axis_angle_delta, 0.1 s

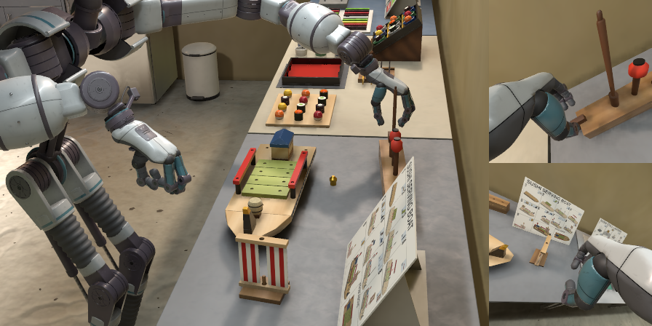R 528 -465 283, 1 0 -100, 98 -21 1, 16, tips 24 32 133, 26 84 135, 9 54 93. L 890 382 129, 1 -7 -100, -98 -21 0, 41, tips 21 -27 153, 33 -89 155, 9 -89 154. Base. Camera 1179 -1624 1000, -33 83 -45, 94 34 -6

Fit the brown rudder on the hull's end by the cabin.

right position: 0.0 0.0 0.0; thumb: 0.0 0.0 0.0; index: 0.0 0.0 0.0; middle: 0.0 0.0 0.0
left position: 0.0 0.0 -0.3; rotation: 0.43 -0.90 0.11 0.2; gripper: 4.2; thumb: 0.0 0.1 0.0; index: 0.0 0.0 0.0; middle: 0.0 0.0 0.0
